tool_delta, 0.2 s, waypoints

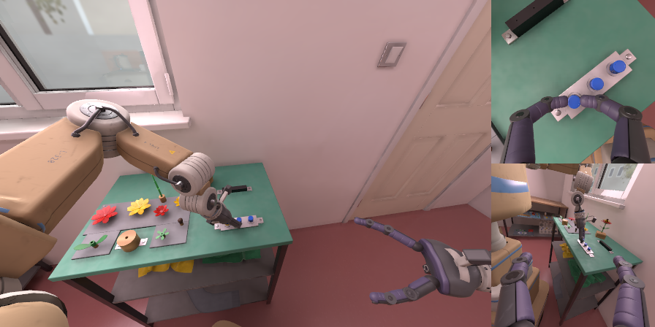R 260 362 162, -94 21 27, 23 -19 95, 126, tips 0 -74 146, 0 74 147. L -65 511 343, 19 91 36, 89 0 -46, 14, tips 0 17 130, 0 -14 130. Base. Camera 530, 0 60 80, 100 0 0

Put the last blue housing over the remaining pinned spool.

R500500500500500500500 L499501500500500500486t500497499i500504498 B500500500
